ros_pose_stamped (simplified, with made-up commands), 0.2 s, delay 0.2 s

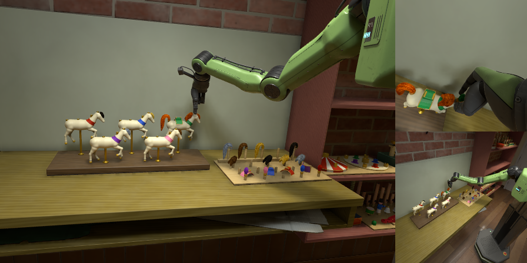R 556 -573 210, 1 0 -100, 24 -97 0, 12, tips 15 28 124, 15 66 125, 7 45 70, -10 40 65. Base. Camera 305 553 412, 20 -95 -25, -97 -22 7
pose: {position: {x: 0.5561, y: -0.5728, z: 0.2102}, orientation: {x: -0.993, y: -0.120, z: -0.003, w: 0.000}}
gripper: {position: 0.0122}
thumb: {thumb_x: 0.0152, thumb_y: 0.0281, thumb_z: 0.1243}
index: {index_x: 0.0154, index_y: 0.0655, index_z: 0.1254}
middle: {middle_x: 0.0066, middle_y: 0.0451, middle_z: 0.0701}
ring: {ring_x: -0.0098, ring_y: 0.0402, ring_z: 0.0648}
base: {forward: 0.0000, left: 0.0000, turn_left: 0.000}

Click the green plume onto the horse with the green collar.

pose: {position: {x: 0.5548, y: -0.5704, z: 0.2466}, orientation: {x: -0.993, y: -0.116, z: 0.001, w: -0.002}}
gripper: {position: 0.0113}
thumb: {thumb_x: 0.0153, thumb_y: 0.0288, thumb_z: 0.1243}
index: {index_x: 0.0154, index_y: 0.0654, index_z: 0.1254}
middle: {middle_x: 0.0066, middle_y: 0.0450, middle_z: 0.0723}
ring: {ring_x: -0.0098, ring_y: 0.0403, ring_z: 0.0658}
base: {forward: -0.0003, left: 0.0000, turn_left: -0.001}
